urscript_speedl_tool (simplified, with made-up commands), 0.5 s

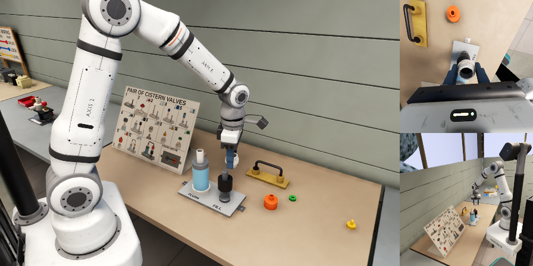R 86 490 712, 0 100 0, -29 0 -96, 41. Base. Camera 679, -1 48 88, 100 3 0

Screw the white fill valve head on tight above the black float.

speedl(in_tool([-0.034, -0.021, 0.045, 0.00, 0.00, -1.02]), a=5)
rq_move(169)
set_base([0.000, 0.000, 0.000])
